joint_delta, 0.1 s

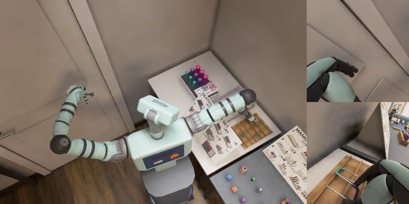R joints 19 112 -86 104 -130 64 6, 66 -697 55, 10 -46 -88, -99 -16 -3, 20, tips 13 16 105, 12 60 105, 6 37 58. L joints 4 135 13 112 131 -58 50, 441 330 414, 0 0 -100, -100 0 0, 81, tips 13 10 103, 18 -89 104, 3 -90 105. Torso joints 275. Base. Camera -431 72 1617, 49 -9 -87, -32 -95 -8

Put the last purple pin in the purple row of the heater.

R512519506480634482517485t500505499i501496499m500500501 B500500500
